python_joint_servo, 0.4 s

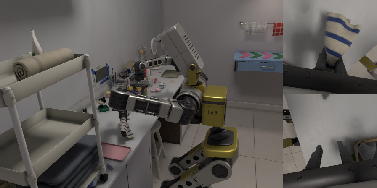R joints 112 48 -103 107 113 -78 -33, 424 -148 868, 1 25 -97, 100 -1 1, 40. L joints 112 30 -108 103 107 -80 0, 423 97 828, 0 0 -100, -93 -38 0, 17. Torso joints 234. Base. Camera -159 1219 1492, 35 -86 -37, -93 -36 -6
right.servo_j([1.961, 0.838, -1.790, 1.862, 1.968, -1.356, -0.579])
right.gripper.move(0.040)
left.servo_j([1.952, 0.524, -1.881, 1.797, 1.868, -1.392, 0.009])
left.gripper.move(0.017)
torso.move(0.234)
base.move(0.000, 0.000, 0.000)

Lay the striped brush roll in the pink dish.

left.servo_j([1.984, 0.600, -1.931, 1.796, 1.877, -1.385, 0.152])
left.gripper.move(0.013)
